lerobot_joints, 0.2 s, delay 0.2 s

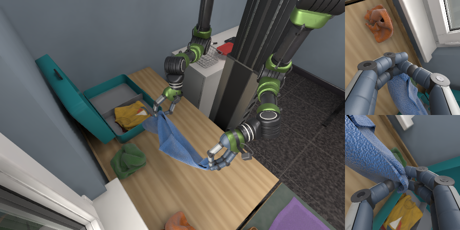R joints -27 -9 117 14 -88 46, 487 -30 303, 75 7 -66, 60 -47 64, 0, tips 0 -6 141, 12 10 145, -12 6 143. L joints 29 -22 123 67 -53 93, 487 304 352, 68 1 -73, 63 -51 58, 0, tips 0 0 140, 12 0 143, -12 -2 144. Torso joints 842. Base. Camera 773 421 942, -41 -49 -77, -80 60 3
{"right_j1.pos": -26.8, "right_j2.pos": -9.4, "right_j3.pos": 116.9, "right_j4.pos": 13.6, "right_j5.pos": -87.7, "right_j6.pos": 46.3, "right_grip.pos": 0, "right_thumb_x.pos": 0.0, "right_thumb_y.pos": -5.7, "right_thumb_z.pos": 140.7, "right_index_x.pos": 11.5, "right_index_y.pos": 10.3, "right_index_z.pos": 145.0, "right_middle_x.pos": -11.5, "right_middle_y.pos": 6.1, "right_middle_z.pos": 143.4, "left_j1.pos": 29.3, "left_j2.pos": -21.7, "left_j3.pos": 123.5, "left_j4.pos": 66.8, "left_j5.pos": -53.1, "left_j6.pos": 92.6, "left_grip.pos": 0, "left_thumb_x.pos": 0.0, "left_thumb_y.pos": -0.3, "left_thumb_z.pos": 139.6, "left_index_x.pos": 11.5, "left_index_y.pos": -0.2, "left_index_z.pos": 142.8, "left_middle_x.pos": -11.5, "left_middle_y.pos": -2.5, "left_middle_z.pos": 143.7, "t1.pos": 842.0, "forward.pos": 0.0, "left.pos": 0.0, "turn_left.pos": 0.0}

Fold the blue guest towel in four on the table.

{"right_j1.pos": -29.1, "right_j2.pos": -8.6, "right_j3.pos": 121.4, "right_j4.pos": 6.9, "right_j5.pos": -92.4, "right_j6.pos": 47.9, "right_grip.pos": 0, "right_thumb_x.pos": 0.0, "right_thumb_y.pos": 15.4, "right_thumb_z.pos": 127.6, "right_index_x.pos": 11.5, "right_index_y.pos": -11.8, "right_index_z.pos": 134.0, "right_middle_x.pos": -11.5, "right_middle_y.pos": -10.8, "right_middle_z.pos": 134.3, "left_j1.pos": 33.4, "left_j2.pos": -20.0, "left_j3.pos": 120.4, "left_j4.pos": 68.4, "left_j5.pos": -55.5, "left_j6.pos": 90.9, "left_grip.pos": 0, "left_thumb_x.pos": 0.0, "left_thumb_y.pos": -19.1, "left_thumb_z.pos": 127.1, "left_index_x.pos": 11.5, "left_index_y.pos": 16.3, "left_index_z.pos": 133.0, "left_middle_x.pos": -11.5, "left_middle_y.pos": 16.6, "left_middle_z.pos": 132.7, "t1.pos": 842.1, "forward.pos": 0.0, "left.pos": 0.1, "turn_left.pos": 0.0}
